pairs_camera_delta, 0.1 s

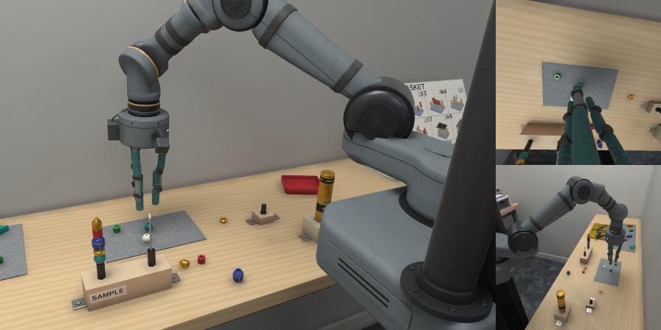R -226 75 932, -9 91 40, 22 -37 90, 31. Camera 1393, 6 -92 -39

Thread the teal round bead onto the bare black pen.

position x=-2 y=+12 z=+11 rotation rx=-1.1 ry=+8.3 rz=+2.0
